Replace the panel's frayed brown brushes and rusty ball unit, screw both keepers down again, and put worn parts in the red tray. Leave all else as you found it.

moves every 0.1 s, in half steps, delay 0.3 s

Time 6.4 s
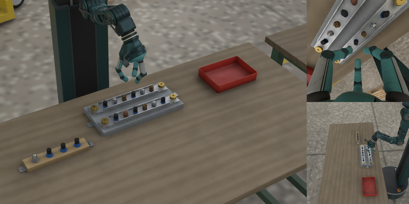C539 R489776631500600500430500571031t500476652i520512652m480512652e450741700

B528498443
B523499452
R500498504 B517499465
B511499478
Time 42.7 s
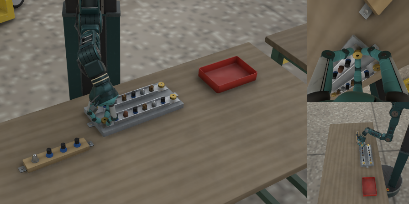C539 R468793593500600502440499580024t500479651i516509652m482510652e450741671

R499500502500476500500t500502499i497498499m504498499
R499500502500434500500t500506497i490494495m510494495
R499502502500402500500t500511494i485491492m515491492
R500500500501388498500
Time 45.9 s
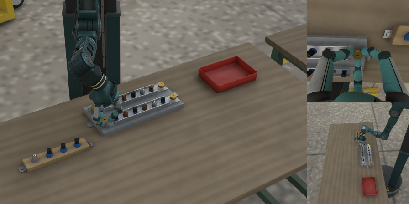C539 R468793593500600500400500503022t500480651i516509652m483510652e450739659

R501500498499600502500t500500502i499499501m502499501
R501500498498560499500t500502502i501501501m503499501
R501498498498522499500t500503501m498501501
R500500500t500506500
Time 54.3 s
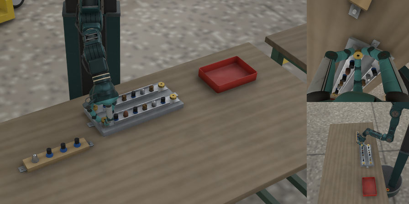C539 R468792593500600500455500589021t500482653i517510653m483510653e450741673

R498500499500384500500t500512494i486492492m515491492
R500500497501382498500t500514493i486492492
R501498498501396498500
R499496502501438498500t500513494i488493493m516490491
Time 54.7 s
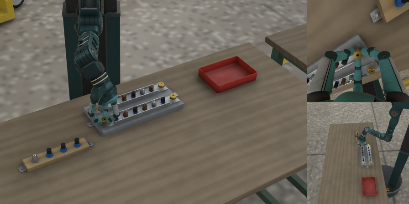C539 R468792593499600500410500544019t500482652i515509652m485509652e450740668

R497494497500476500500i486491492
R498494496
R500492497
hold
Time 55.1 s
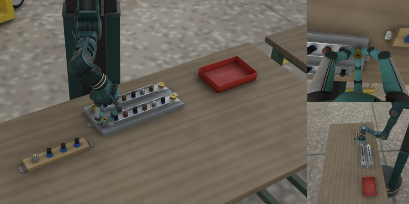C539 R468792593500600500401500487019t500483652i516509651m485509652e450739657

hold
hold
R500490497500502500500
R497480497500504500500
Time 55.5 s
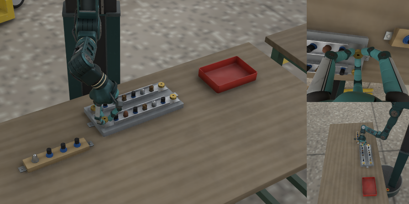C539 R468791593500600500401500486018t500483652i516509651m485509652e450739656

R487472494500512500500
R474474494500520500500
R462482493500528500500
R454490491500532500500
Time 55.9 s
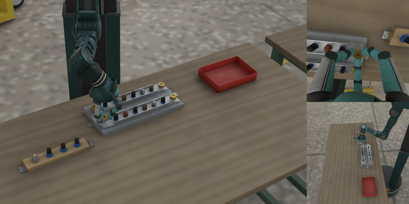C539 R468789593500600500401500488018t500483652i516509651m485509652e450739656

R450496488500536500500
R452500487500536500500
R453502488502536501500
R456504488502534501500
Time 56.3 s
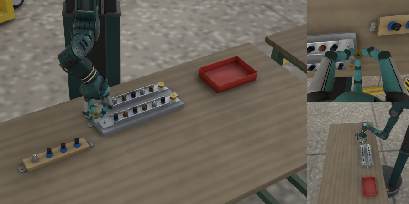C539 R459785591501600500400501508018t500483652i516509651m485509652e448739657

R458510489499534502500
R459520490499534502500i486490493m514491492
R469532493499536502500i486490493m514491492
R478542495500534500500i486490492m514491492
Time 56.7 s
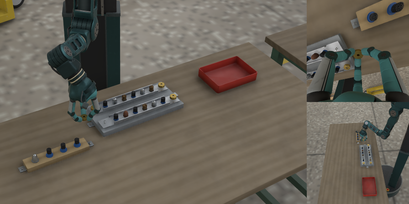C539 R450786588501600501406500534018t500483652i516509651m485509652e446739657

R487548497500530500500i485490492m514491492
R494546498499526502500i485490492m514491492
R498534499i485490492m514491492
R499522502t500510495i489492494m511493494
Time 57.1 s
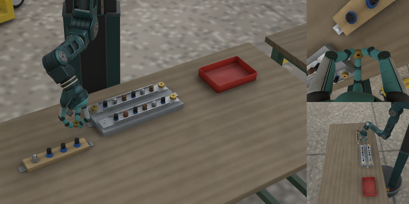C539 R443793586501600501417500556018t500483652i516509652m485509652e446739659

R500510500500500500500t500503498i496497498m504498498
Rt500499500i501500500m499500500
Rt500499500i501501500m499501500
Rt500498500i502501500m499501500
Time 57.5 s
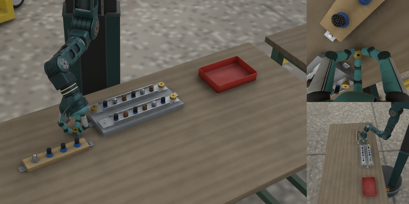C539 R443800586500600500423500563019t500483652i516509652m485509652e446740661

R500502500t500498500i502501500m498501500
Rt500494500i504503500m495503500
R500500500
hold
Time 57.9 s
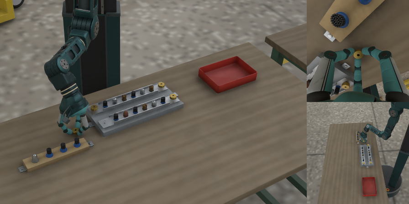C539 R443800586500600500423500563023t500481652i518510652m483510652e446740661

hold
hold
hold
R500486500500502500500t500501500i498499500m502499500
R500470500500504500500t500505498i493496497m507496497
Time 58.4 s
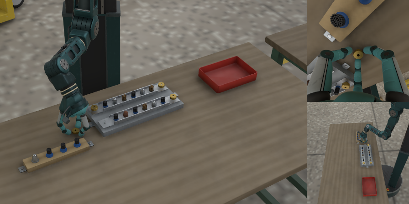C539 R443800586500600500423500563034t500475652i522513652m478512652e446740661

R503452505500512500500t500501499i498499499m502499499
R507440513500520500500t500506498i493496497m507496497
R514444524500524500500t500498502i503502502m497502502
R521458538500526500500
